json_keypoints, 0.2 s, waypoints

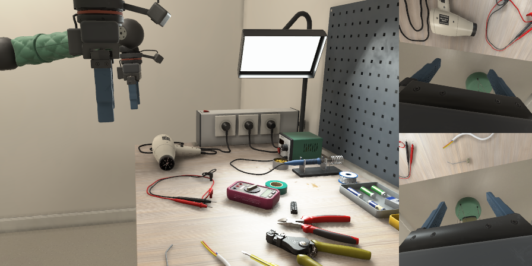R 767 -90 302, 1 0 -100, 4 -100 0, 94. L 810 455 220, 5 -5 -100, -7 -100 4, 110. Camera 810 -615 391, 18 95 -25, 98 -19 0
{"right": {"points": [766.3, -90.6, 422.4, 764.5, -33.3, 302.6, 769.5, -147.2, 302.3]}, "left": {"points": [804.3, 460.7, 340.1, 805.4, 390.2, 223.3, 814.3, 519.8, 217.5]}}

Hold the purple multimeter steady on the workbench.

{"right": {"points": [832.7, -43.0, 377.9, 830.8, 6.8, 258.3, 840.2, -90.8, 257.7]}, "left": {"points": [846.9, 420.7, 308.6, 854.3, 338.1, 201.4, 886.2, 458.8, 184.6]}}
